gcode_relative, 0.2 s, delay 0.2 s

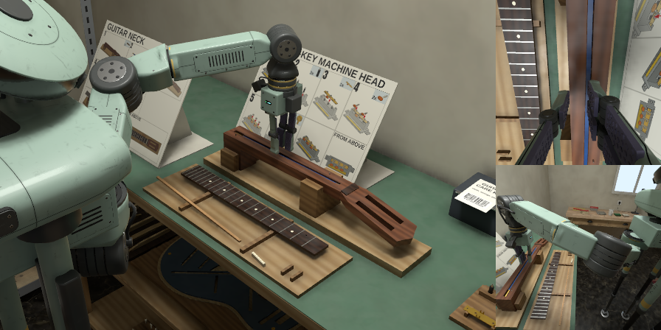R 762 74 1001, 0 0 -100, 100 1 0, 22. Base. Camera -161 -802 1718, 58 62 -52, 73 -68 0

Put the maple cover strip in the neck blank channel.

G91 G1 X-49.8 Y7.6 Z-11.7 A1.2 B0.0 C-0.5 S22.0
